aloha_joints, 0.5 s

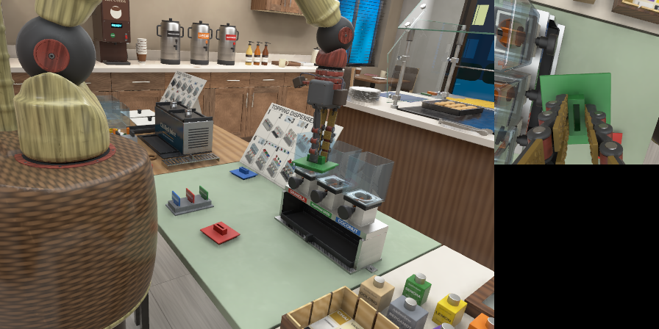R joints 26 17 28 92 -4 44 60, 529 -261 1055, -4 -3 -100, -99 -10 4, 17. Torso joints 333. Base. Camera -195 -728 1337, 67 65 -36, 72 -69 8
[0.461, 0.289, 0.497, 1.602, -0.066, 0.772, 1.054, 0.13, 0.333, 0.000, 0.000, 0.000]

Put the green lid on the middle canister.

[0.396, 0.467, 0.368, 1.329, -0.056, 1.016, 1.380, 0.07, 0.333, 0.000, 0.000, 0.000]
